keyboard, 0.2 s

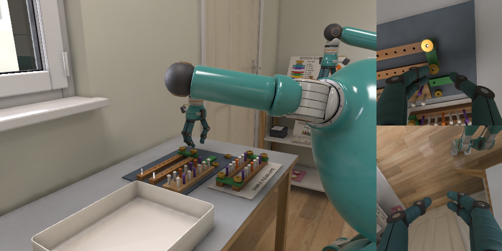R 612 200 1305, 0 100 0, -80 0 -60, 30, tips 0 -24 145, 12 23 147, -12 23 147. L 25 364 1086, -1 100 -1, 76 1 65, 39, tips 0 29 146, 12 -27 147, -12 -28 147. Base. Camera 445, -1 27 96, 100 2 0

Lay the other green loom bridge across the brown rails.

L> d9 s4 q18 x1
